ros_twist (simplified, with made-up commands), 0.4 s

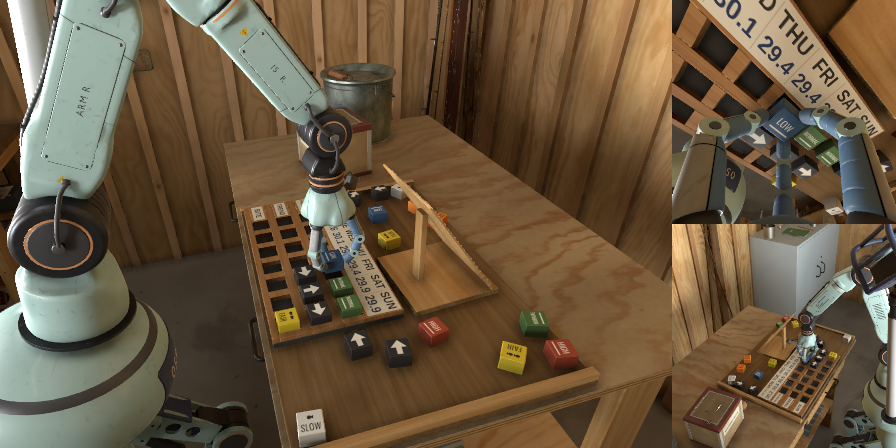R 361 38 75, 0 1 -100, 26 -97 -1, 39, tips 0 -28 146, 24 14 146, -24 13 147. Base. Camera 200 -645 586, 21 82 -53, 96 -27 -4

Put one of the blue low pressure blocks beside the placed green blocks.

twist: {linear: {x: 0.001, y: 0.000, z: -0.033}, angular: {x: 0.00, y: 0.00, z: 0.00}}
gripper: {position: 0.025}
thumb: {thumb_x: 0.000, thumb_y: 0.000, thumb_z: 0.000}
index: {index_x: 0.000, index_y: 0.000, index_z: 0.000}
middle: {middle_x: 0.000, middle_y: 0.000, middle_z: 0.000}
cmd_vel: {linear: {x: 0.000, y: 0.000}, angular: {z: 0.000}}
